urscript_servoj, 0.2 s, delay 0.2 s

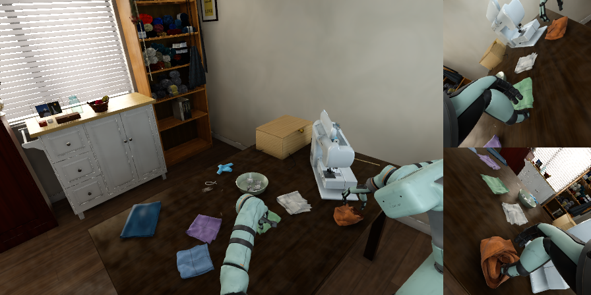R joints 81 105 -57 137 88 -60 69, 500 -264 94, 1 3 -100, 97 26 2, 49, tips 13 8 105, 18 70 105, 3 70 105. L joints 88 65 -45 99 113 -78 18, 620 139 133, 3 -4 -100, -57 82 -5, 23, tips 13 -22 104, 18 -57 105, 3 -57 105. Torso joints 78. Base. Camera 93 595 845, 76 -44 -47, -54 -84 -8
servoj([1.4189, 1.8287, -1.0014, 2.3861, 1.5327, -1.0549, 1.1961]) # right
rq_move(99) # right
set_thumb([0.013, 0.008, 0.105]) # right
set_index([0.018, 0.070, 0.105]) # right
set_middle([0.003, 0.070, 0.105]) # right
servoj([1.5277, 1.1388, -0.7848, 1.7261, 1.9648, -1.3595, 0.3194]) # left
rq_move(183) # left
set_thumb([0.013, -0.022, 0.104]) # left
set_index([0.018, -0.057, 0.105]) # left
set_middle([0.003, -0.057, 0.105]) # left
set_torso([0.078])
set_base([0.000, 0.000, 0.0000])

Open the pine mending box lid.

servoj([1.3620, 1.8929, -1.0158, 2.3669, 1.5230, -0.8060, 0.8927]) # right
rq_move(97) # right
set_middle([0.003, 0.071, 0.105]) # right
set_thumb([0.013, -0.021, 0.104]) # left
set_middle([0.003, -0.057, 0.106]) # left
